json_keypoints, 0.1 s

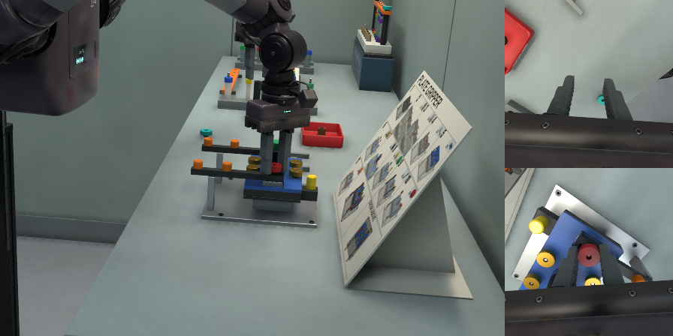R 534 -120 102, 0 0 -100, -72 -69 0, 26. L 440 304 182, 0 0 -100, -74 -67 0, 36. Base. Camera 653 -1411 525, -12 94 -32, 99 14 6
{"right": {"points": [533.5, -119.9, 221.5, 550.0, -104.5, 101.5, 517.0, -135.9, 101.6]}, "left": {"points": [440.4, 304.3, 301.7, 419.8, 285.4, 181.6, 461.2, 323.3, 181.7]}, "base": [0.0, 0.0, 0.000]}

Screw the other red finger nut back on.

{"right": {"points": [534.1, -120.0, 222.0, 542.5, -115.1, 101.9, 525.5, -125.7, 102.0]}, "left": {"points": [440.5, 304.2, 301.7, 419.9, 285.4, 181.7, 461.3, 323.2, 181.7]}}
